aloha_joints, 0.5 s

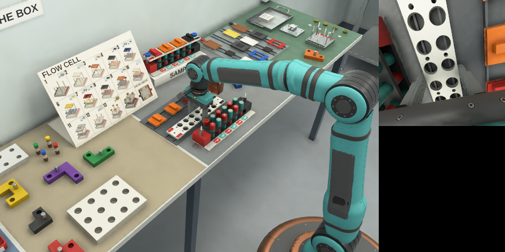R joints -19 8 103 0 69 90, 687 211 21, 0 0 -100, 95 33 0, 59. Camera -273 859 1030, 62 -39 -68, -51 -86 3
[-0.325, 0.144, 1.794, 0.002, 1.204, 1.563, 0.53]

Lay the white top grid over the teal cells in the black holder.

[-0.322, 0.112, 1.709, 0.002, 1.321, 1.560, 0.46]
